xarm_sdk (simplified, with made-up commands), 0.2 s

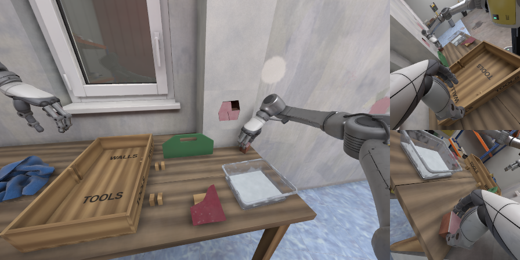R 670 -366 863, 18 8 -98, -41 91 0, 43, tips 14 21 134, 25 80 135, 7 80 135, -11 44 69. L 606 404 1045, 0 0 -100, 3 100 0, 56, tips 13 -15 134, 25 -87 136, 7 -87 135, -11 -43 71. Base. Camera 146 -14 1236, 88 -14 -45, -15 -99 0
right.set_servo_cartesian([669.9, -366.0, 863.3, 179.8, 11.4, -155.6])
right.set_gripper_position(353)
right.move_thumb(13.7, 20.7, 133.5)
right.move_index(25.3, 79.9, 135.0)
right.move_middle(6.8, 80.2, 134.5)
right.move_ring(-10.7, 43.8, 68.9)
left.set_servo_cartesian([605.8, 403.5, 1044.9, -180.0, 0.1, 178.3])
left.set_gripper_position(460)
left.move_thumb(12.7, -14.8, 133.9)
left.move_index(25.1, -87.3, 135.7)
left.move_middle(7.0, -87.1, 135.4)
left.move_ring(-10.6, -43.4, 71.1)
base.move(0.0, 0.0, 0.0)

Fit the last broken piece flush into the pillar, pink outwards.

right.set_servo_cartesian([670.0, -366.0, 891.0, 179.9, 11.4, -155.6])
right.set_gripper_position(230)
right.move_thumb(16.6, 54.9, 123.6)
right.move_index(23.6, 62.4, 131.1)
right.move_middle(6.1, 62.2, 129.6)
right.move_ring(-10.7, 43.8, 65.9)
left.set_servo_cartesian([605.8, 403.5, 1045.0, -179.9, 0.1, 178.3])
left.set_gripper_position(455)
left.move_thumb(12.5, -14.3, 133.9)
left.move_middle(7.1, -86.4, 135.5)
left.move_ring(-10.6, -43.0, 71.2)
base.move(0.1, 0.1, 0.0)
